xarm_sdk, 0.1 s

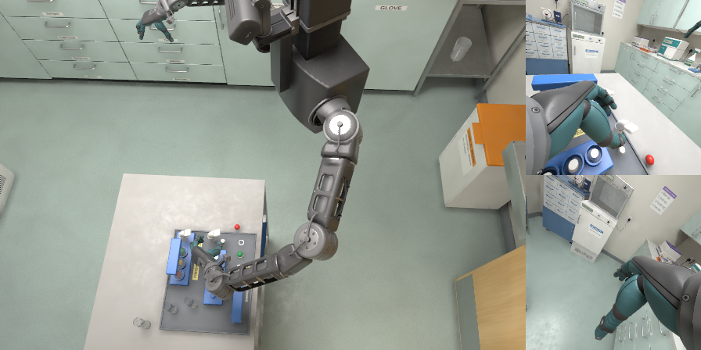R 349 -543 342, 6 1 -100, 80 -60 5, 96, tips 15 -12 123, 21 106 124, 4 106 125, -13 107 122. L 522 224 122, -51 -51 -69, -71 71 0, 52, tips 15 -14 124, 23 -82 125, 6 -80 125, -10 -40 66. Camera 511 697 1570, -18 -38 -91, -88 48 -3
right.set_servo_cartesian([348.5, -542.5, 342.1, 177.4, -2.7, 53.3])
right.set_gripper_position(850)
right.move_thumb(14.9, -12.0, 123.1)
right.move_index(21.1, 105.6, 124.2)
right.move_middle(3.9, 106.3, 125.3)
right.move_ring(-12.5, 106.7, 121.6)
left.set_servo_cartesian([521.7, 224.1, 122.4, -179.7, -46.0, -135.1])
left.set_gripper_position(462)
left.move_thumb(15.2, -14.1, 124.3)
left.move_index(23.1, -82.0, 125.5)
left.move_middle(5.8, -80.4, 125.1)
left.move_ring(-10.1, -40.1, 65.8)

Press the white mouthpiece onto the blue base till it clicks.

right.set_servo_cartesian([348.6, -542.6, 342.1, 177.4, -2.7, 53.4])
left.set_servo_cartesian([527.9, 219.8, 103.3, -180.0, -45.6, -134.8])
left.set_gripper_position(415)
left.move_thumb(15.2, -16.1, 124.3)
left.move_index(23.5, -77.1, 125.7)
left.move_middle(6.8, -77.4, 125.1)
left.move_ring(-10.1, -40.8, 66.1)
